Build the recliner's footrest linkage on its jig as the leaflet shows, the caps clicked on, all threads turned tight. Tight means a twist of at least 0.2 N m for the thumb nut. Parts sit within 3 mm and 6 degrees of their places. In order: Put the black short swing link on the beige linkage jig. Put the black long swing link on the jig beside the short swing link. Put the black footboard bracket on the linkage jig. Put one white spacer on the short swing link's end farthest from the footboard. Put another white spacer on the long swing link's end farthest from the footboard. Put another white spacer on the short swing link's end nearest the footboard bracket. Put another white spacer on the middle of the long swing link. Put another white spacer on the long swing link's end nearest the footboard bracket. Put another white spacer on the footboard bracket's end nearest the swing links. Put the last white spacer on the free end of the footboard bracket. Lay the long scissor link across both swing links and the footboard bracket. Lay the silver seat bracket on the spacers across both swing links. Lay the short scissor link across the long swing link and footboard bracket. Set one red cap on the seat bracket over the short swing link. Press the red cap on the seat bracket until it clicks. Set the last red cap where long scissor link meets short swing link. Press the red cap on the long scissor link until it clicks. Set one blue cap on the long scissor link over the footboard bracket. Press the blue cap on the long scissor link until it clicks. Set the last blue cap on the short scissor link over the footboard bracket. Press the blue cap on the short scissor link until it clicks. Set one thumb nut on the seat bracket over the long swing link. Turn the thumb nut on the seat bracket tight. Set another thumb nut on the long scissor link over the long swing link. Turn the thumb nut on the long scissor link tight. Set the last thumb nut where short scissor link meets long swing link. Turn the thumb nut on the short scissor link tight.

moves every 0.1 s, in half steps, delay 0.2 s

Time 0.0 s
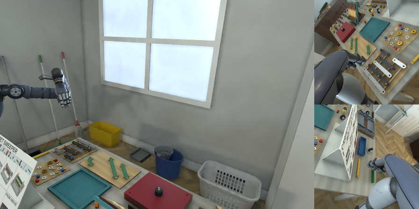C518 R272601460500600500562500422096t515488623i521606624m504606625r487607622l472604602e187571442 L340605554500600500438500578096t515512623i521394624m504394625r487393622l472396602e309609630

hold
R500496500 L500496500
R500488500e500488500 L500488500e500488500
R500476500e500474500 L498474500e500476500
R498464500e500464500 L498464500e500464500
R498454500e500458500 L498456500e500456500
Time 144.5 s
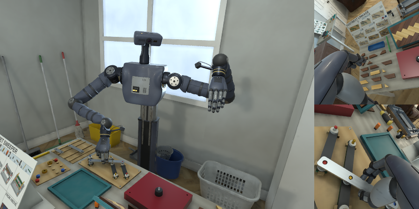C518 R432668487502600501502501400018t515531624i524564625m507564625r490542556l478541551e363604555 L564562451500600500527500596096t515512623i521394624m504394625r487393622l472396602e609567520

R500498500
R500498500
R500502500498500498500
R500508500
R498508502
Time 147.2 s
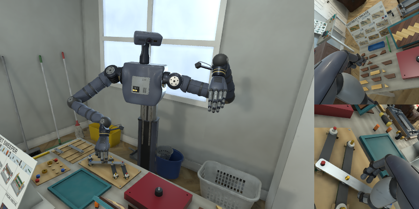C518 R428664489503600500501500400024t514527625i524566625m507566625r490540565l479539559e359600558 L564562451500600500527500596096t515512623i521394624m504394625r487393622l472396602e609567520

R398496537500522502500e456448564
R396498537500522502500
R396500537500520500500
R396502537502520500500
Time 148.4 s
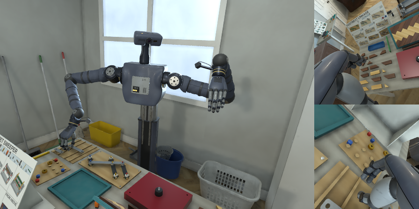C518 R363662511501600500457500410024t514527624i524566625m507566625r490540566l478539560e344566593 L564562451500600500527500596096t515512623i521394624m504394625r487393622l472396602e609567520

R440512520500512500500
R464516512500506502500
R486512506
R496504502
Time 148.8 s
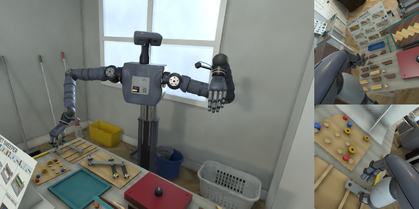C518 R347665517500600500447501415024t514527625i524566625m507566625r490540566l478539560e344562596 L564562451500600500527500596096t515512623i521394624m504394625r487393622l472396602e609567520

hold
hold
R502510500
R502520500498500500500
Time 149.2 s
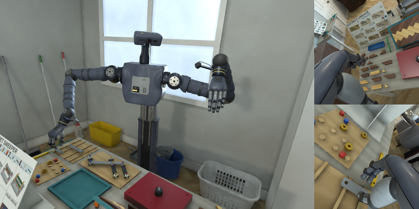C518 R346665517500600501447500415024t514527624i524566625m507566625r490540566l478539560e344562595 L564562451500600500527500596096t515512623i521394624m504394625r487393622l472396602e609567520

R500530502
R500536502
R500530500
R500518500
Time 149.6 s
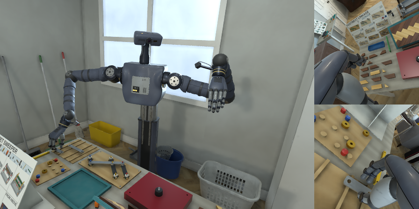C518 R347671518500600500447500415024t514527625i524566625m507566625r490540566l478539560e344567594 L564562451500600500527500596096t515512623i521394624m504394625r487393622l472396602e609567520

R500508500
hold
hold
Rt501505500i500495500m500496500
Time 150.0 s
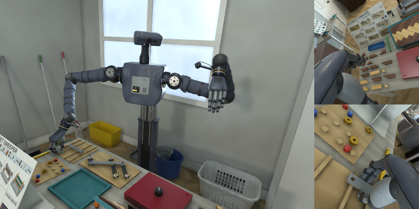C518 R346674517500600500447500415024t514527624i524566625m507566625r490540566l478539560e344568593 L564562451500600500527500596096t515512623i521394624m504394625r487393622l472396602e609567520

Rm500495500
Rt500505500i499494500m500495500
Rt500503499i499498499m500499499
Rt501508498i499497499m499498499r500500499l501500499
Rt501513496i499495498m499496498r500500497l501500497
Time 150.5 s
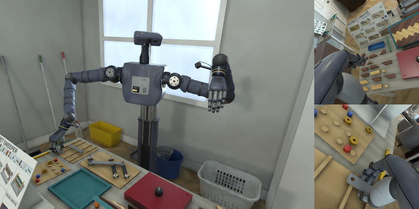C518 R346674517500600500447500415019t515529625i524563626m507564625r490540566l478539559e344568593 L564562451500600500527500596096t515512623i521394624m504394625r487393622l472396602e609567520

Ri499494498m500495498
Rt501512497i499493498m500494498r500500497l501500497
Rr500500497l501500498
Rl500500498
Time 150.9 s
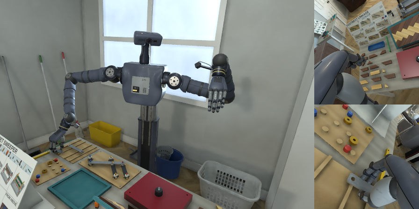C518 R346674517500600500447500415018t514531624i524563625m506564625r490540562l479539556e344568593 L564562451500600500527500596096t515512623i521394624m504394625r487393622l472396602e609567520

Rr500500497l500500498
R500498500
R500486500r500501497l500501498
R502470500
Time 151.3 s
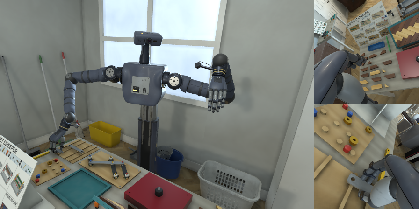C518 R346674517500600500447500415018t514530625i524563625m506563625r490540560l479539554e344568593 L564562451500600500527500596096t515512623i521394624m504394625r487393622l472396602e609567520

R508458496
R522452488500498500500r500501498l500501499
R546460476500492500500
R570474467500488500500
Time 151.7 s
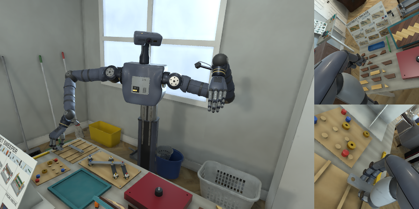C518 R350664516500600500448500415018t514530625i524563625m506563625r490541557l479541552e344564595 L564562451500600500527500596096t515512623i521394624m504394625r487393622l472396602e609567520

R584488459500486500500r499501499l500501499e500532470
R590496453500486500500e500542462
R594500453500486500500e504550452
R596502455500486500500e508556452
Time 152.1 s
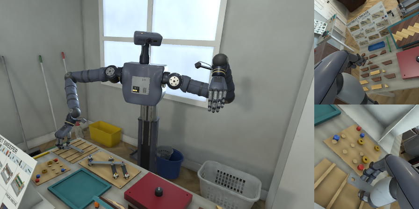C518 R369662506500600500457499410018t514530625i524563625m506563625r490542556l478542551e344570589 L564562451500600500527500596096t515512623i521394624m504394625r487393622l472396602e609567520

R594500453500486500500
R592500455500486500500
R594498455500484500500
R594500455500484500500
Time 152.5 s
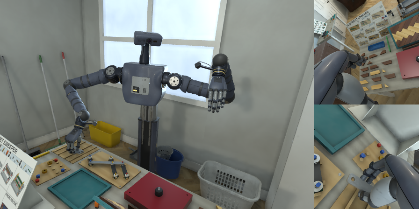C518 R389662496499600500467500406018t514530625i524563625m506563625r490542556l478542551e347582578 L564562451500600500527500596096t515512623i521394624m504394625r487393622l472396602e609567520

R594500453500486498500e533550432
R594500453500486498500e537546428
R592500453500486500500e541544428
R592500455500486500500e547542430
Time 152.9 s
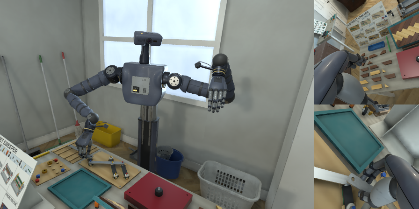C518 R410662486500600500478500403018t514530625i524563625m506563625r490542556l478542551e354594563 L564562451500600500527500596096t515512623i521394624m504394625r487393622l472396602e609567520

R594500455498486500500e551536430
R594500455498486500500
R594500455500484500500
R592500455500484500500
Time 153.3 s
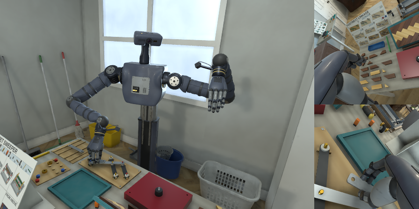C518 R428663477500600500487500401018t514530625i524563625m506563625r490542556l478542551e365602548 L564562451500600500527500596096t515512623i521394624m504394625r487393622l472396602e609567520

R592500455500486500500e564516434
R592500457500486500500
R582504459498488500500
R566512468498490500500
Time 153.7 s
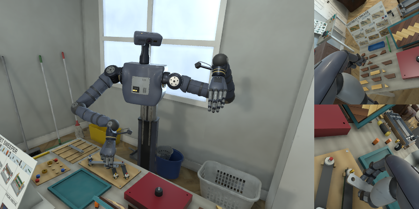C518 R451663466500600500500500400018t514530625i524563625m506563625r490542556l478542551e380607534 L564562451500600500527500596096t515512623i521394624m504394625r487393622l472396602e609567520

R540516480
R518518492500498498500
R504512498
hold
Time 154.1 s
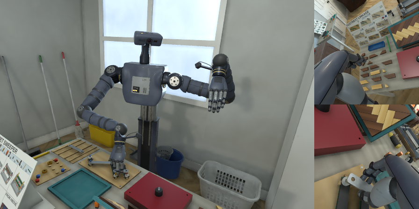C518 R459667462500600500503500400018t514530625i524563625m506563625r490542556l478542551e389609529 L564562451500600500527500596096t515512623i521394624m504394625r487393622l472396602e609567520

hold
hold
R502500500498500500500
R502502500498502502500
R500504500
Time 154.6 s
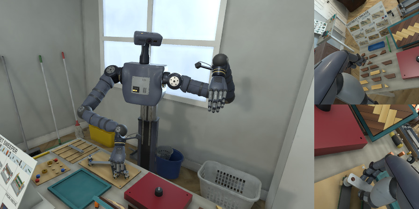C518 R459667462500600499503499400018t514530625i524563625m506563625r490542556l478542551e389609529 L564562451500600500527500596096t515512623i521394624m504394625r487393622l472396602e609567520

hold
R500504500
R500504500
R500504502
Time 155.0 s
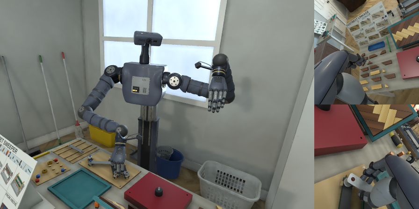C518 R459668462499600499502499400018t514530625i524563625m506563625r490542556l478542551e390610529 L564562451500600500527500596096t515512623i521394624m504394625r487393622l472396602e609567520

hold
R498502500
hold
hold
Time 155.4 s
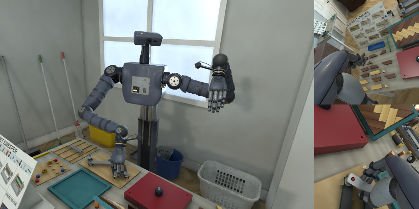C518 R459668462499600499502499400018t514530625i524563625m506563625r490542556l478542551e390610529 L564562451500600500527500596096t515512623i521394624m504394625r487393622l472396602e609567520

hold
R500504500
R500508500
R500508500
R498506500500498498500e496496498
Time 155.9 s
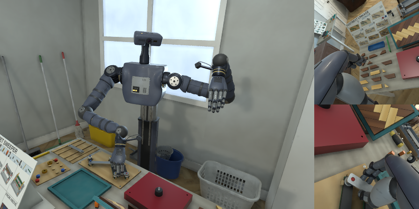C518 R459670462499600499502499400018t514530625i524563625m506563625r490542556l478542551e390610530 L564562451500600500527500596096t515512623i521394624m504394625r487393622l472396602e609567520

R500504500500494498500
R500502500500494500500
R502502502500504500500
R502502500500514500500
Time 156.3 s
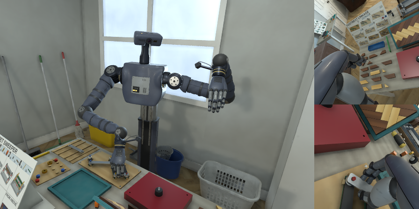C518 R459671462500600499505499400018t515530625i524563625m506563625r490542556l478542551e389610529 L564562451500600500527500596096t515512623i521394624m504394625r487393622l472396602e609567520

R500502500500508500500
R498502500500496500500
R498502500500494500500
hold
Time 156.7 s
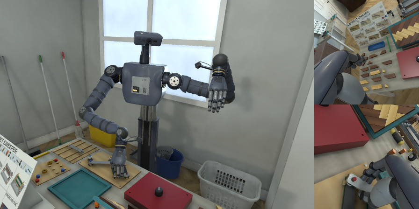C518 R459671462500600499501499400017t514530625i524562625m506563625r490542556l478542551e390611530 L564562451500600500527500596096t515512623i521394624m504394625r487393622l472396602e609567520

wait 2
Rt500506498i500497499m500497499
Rt501500500i500499500m500499500
Rt500499500i500502500m500502500
Rt500498500i500503500m500503500
Rt500497500i500504500m500504500
Ri500502500
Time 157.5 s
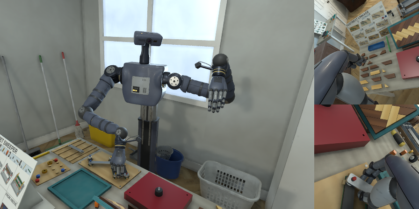C518 R459671462500600499502499400021t515528625i524564626m506564625r490542556l478542551e390611530 L564562451500600500527500596096t515512623i521394624m504394625r487393622l472396602e609567520

Rm500501500r500499502l500499502
Rr500499503l501498503
R500492500t500501500r500499507l501498506
R500478500r500499506l500500504
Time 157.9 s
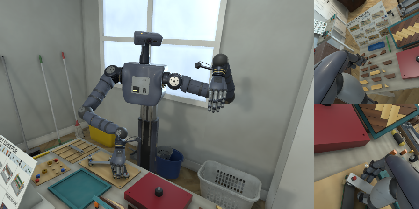C518 R459671462500600499502499400026t514526625i524567626m506567626r490541557l478541552e390611530 L564562451500600500527500596096t515512623i521394624m504394625r487393622l472396602e609567520

R492468506l500500503
R478464518500502500500r500500502l500500502
R458472534500508500500r500500502e456486520
R436484548502512500500r500500502
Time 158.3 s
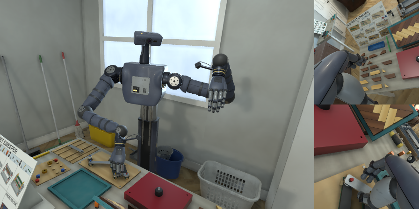C518 R457665464500600499502499400025t515527625i524567626m506567625r490540564l478540557e387609531 L564562451500600500527500596096t515512623i521394624m504394625r487393622l472396602e609567520

R420494557502514500500r500500502l501500501
R416498563500516500500
R416498563500516500500
R416500563500516500500l500499501e437476568
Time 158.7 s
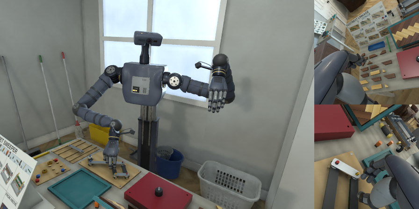C518 R443663474500600499493499400025t515527625i524567626m506567625r490540566l479540559e373607542 L564562451500600500527500596096t515512623i521394624m504394625r487393622l472396602e609567520

R414500561500518500500
R414500561502518500500
R416500563502516500500
R416500563502516502500
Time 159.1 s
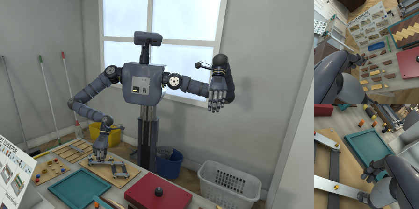C518 R424663487500600499480499402025t515527625i524567626m506567625r490540566l479539560e360601558 L564562451500600500527500596096t515512623i521394624m504394625r487393622l472396602e609567520

R416500563500516502500e457446572
R416500563500516500500e459438570
R414500561500516500500
R414500563500518500500
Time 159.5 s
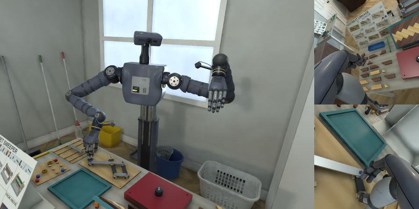C518 R405662501499600499468499405025t515527625i524567626m506567625r490540566l479539560e350590575 L564562451500600500527500596096t515512623i521394624m504394625r487393622l472396602e609567520

R416500563500518500500
R416500561502516500500
R420500559502514500500
R426502555500514500500
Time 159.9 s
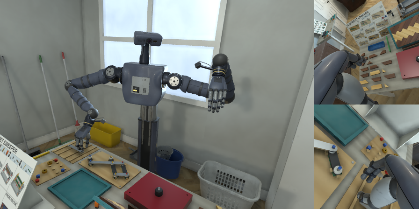C518 R384662517500600500454499411025t515527625i524567626m506567625r490540566l479539560e345575589 L564562451500600500527500596096t515512623i521394624m504394625r487393622l472396602e609567520

R442508544500512500500
R462516528
R480516514500504500500
R492508504500502500500
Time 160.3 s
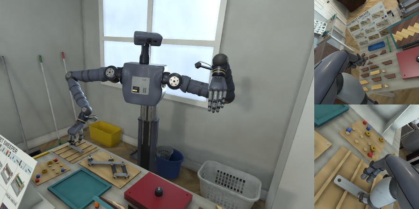C518 R371664526500600500448500415025t515527625i524567626m506567625r490540566l479539560e344565596 L564562451500600500527500596096t515512623i521394624m504394625r487393622l472396602e609567520

hold
hold
hold
R502510500
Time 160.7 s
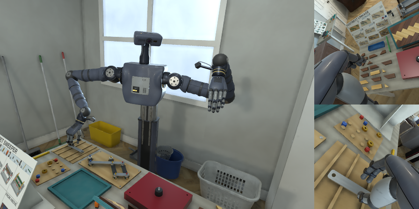C518 R370665527500600500447500415025t515527625i524567626m506567625r490540566l479539560e344565596 L564562451500600500527500596096t515512623i521394624m504394625r487393622l472396602e609567520

R502520500
R500530500
R498534500
R500528500
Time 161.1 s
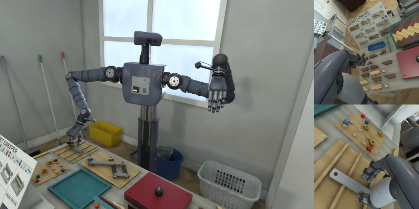C518 R370670527500600500447500415025t515527625i524567626m506567625r490540566l479539560e345568595 L564562451500600500527500596096t515512623i521394624m504394625r487393622l472396602e609567520

R500518500
R500510502
hold
R500500500
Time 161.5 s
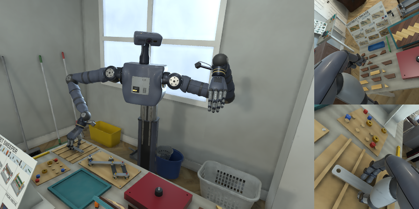C518 R370674527500600500447500415025t515527625i524567626m506567625r490540566l479539560e345571594 L564562451500600500527500596096t515512623i521394624m504394625r487393622l472396602e609567520

Rt500505500i500495500m500495500
Rt500506500i500494500
Rt500506500i500494500m500494500
Rt501503499i499498499m500499499
Rt501508497i499497498m500497498r500500498l500500499
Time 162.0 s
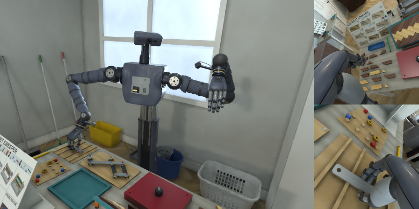C518 R370674527500600500447499415019t515529625i524563626m507563626r490540566l479539560e345571594 L564562451500600500527500596096t515512623i521394624m504394625r487393622l472396602e609567520

Rt501513496i499495498m500496498r500500497l501500497
Rt501513496i499494498m499495498
Rr500500497l501501497
Rm499494498r500500497l501501497
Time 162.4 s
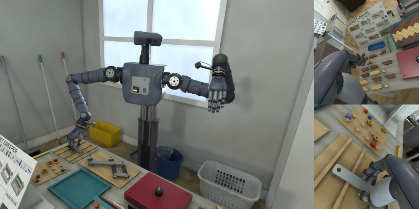C518 R370674527500600500447500415018t515531624i524563625m507564625r490540564l479539557e345571594 L564562451500600500527500596096t515512623i521394624m504394625r487393622l472396602e609567520

Rm500494498
Rr500500497l500500498
R500496500
R500484500r500501497l500500498
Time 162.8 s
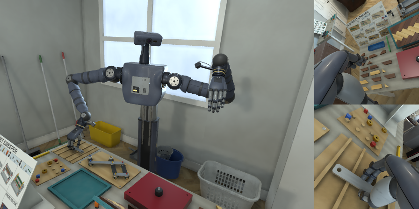C518 R370674527500600500447500415017t515531624i524563625m506564625r490540560l479540554e345571594 L564562451500600500527500596096t515512623i521394624m504394625r487393622l472396602e609567520

R502470498
R508458496500496500500
R520452490502492500500t501511497r500501498l500501499
R544460476502486500500
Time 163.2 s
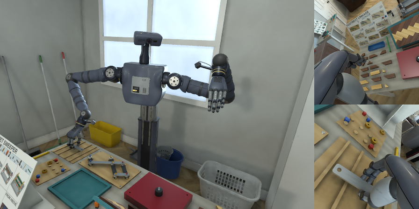C518 R372667526500600500449500414017t515531624i524563625m506564625r490541558l479540552e345568595 L564562451500600500527500596096t515512623i521394624m504394625r487393622l472396602e609567520

R568474465500478500500
R584488457500472500500r499501499l500501499e504546466
R590496453500468500500e506554454
R592500451500468500500
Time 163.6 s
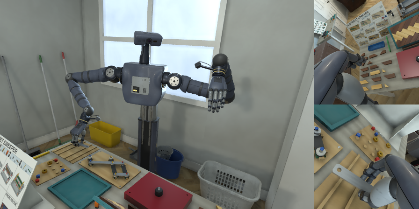C518 R385662520500600500461500408018t515531624i524563625m506563625r490542556l478541551e345572591 L564562451500600500527500596096t515512623i521394624m504394625r487393622l472396602e609567520

R592500453500468500500
R592500451500468500500
R590500453500468500500
R580506459500472498500
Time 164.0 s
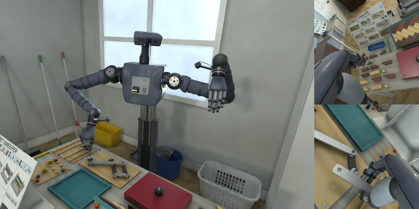C518 R405662509499600500485500401018t515531624i524563625m506563625r490542556l478542551e348586580 L564562451500600500527500596096t515512623i521394624m504394625r487393622l472396602e609567520

R564512466498478498500e524536450
R540516478498486500500
R520518490
hold
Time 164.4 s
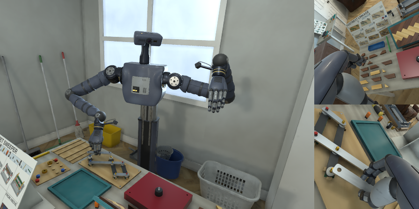C518 R419665501499600500502500400018t515531624i524563625m506563625r490542556l478542551e353594569 L564562451500600500527500596096t515512623i521394624m504394625r487393622l472396602e609567520

R502504502500500498500
hold
hold
R498500500498500500500
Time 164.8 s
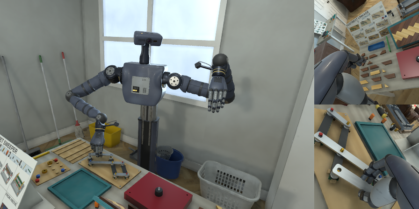C518 R420666501500600500503500400018t515531624i524563625m506563625r490542556l478542551e354595569 L564562451500600500527500596096t515512623i521394624m504394625r487393622l472396602e609567520

R498502500496500502500
R498504500
R500504500
R500504500
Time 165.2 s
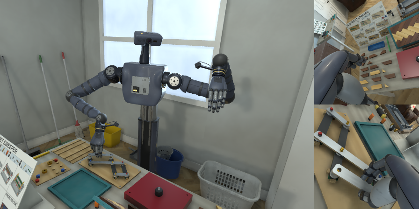C518 R420667501499600498503498400018t515531624i524563625m506563625r490542556l478542551e354596569 L564562451500600500527500596096t515512623i521394624m504394625r487393622l472396602e609567520

R500504500
R500504500
hold
R500502502
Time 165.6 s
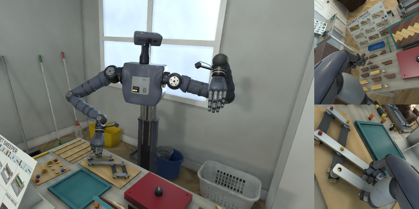C518 R420668501499600498503498400017t515531624i524563625m506563625r490542556l478542551e354596569 L564562451500600500527500596096t515512623i521394624m504394625r487393622l472396602e609567520

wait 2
R500498500
hold
R500504500
R498508500
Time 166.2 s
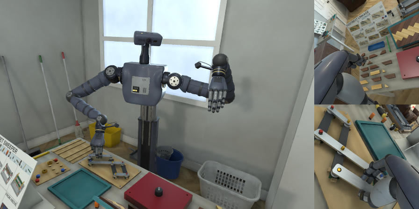C518 R420668501499600498503498400017t515531624i524563625m506563625r490542556l478542551e354596569 L564562451500600500527500596096t515512623i521394624m504394625r487393622l472396602e609567520

R498508500
R498506500500498500500
R500504500500494500500
R502502500500494500500
